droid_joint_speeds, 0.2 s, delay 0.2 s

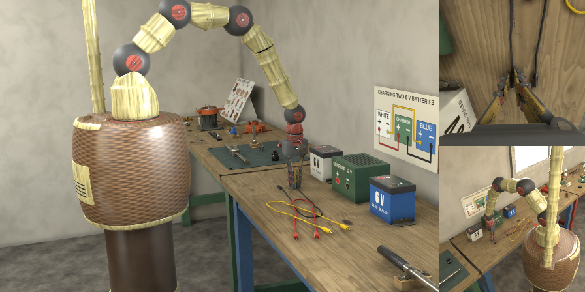R joints 15 46 42 67 5 25 -90, 614 -148 20, 1 4 -100, -94 35 1, 12. Torso joints 429. Base. Camera -697 -1695 643, 52 83 -22, 84 -54 -6

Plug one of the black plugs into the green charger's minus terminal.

[0.00, -0.04, 0.00, 0.02, 0.00, 0.01, 0.00, 1.00, 0.000, 0.000, 0.000, 0.00]
